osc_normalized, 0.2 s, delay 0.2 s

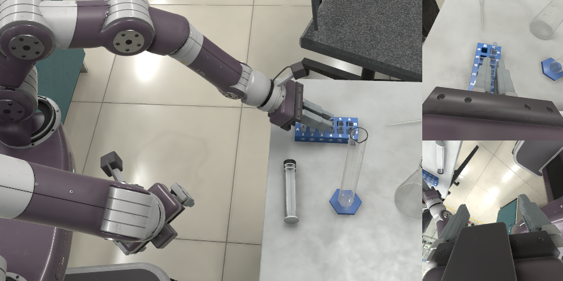R 343 -84 258, 5 38 -92, -79 -55 -27, 94. L 657 221 58, 81 -13 -57, -17 -99 0, 12. Camera 490 -488 1072, -6 56 -83, 99 -4 -10

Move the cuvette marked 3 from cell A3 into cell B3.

[0.000, 0.000, 0.000, 0.000, 0.000, 0.000, -1.00, 0.006, 0.001, 0.024, 0.000, 0.000, 0.000, 0.81]
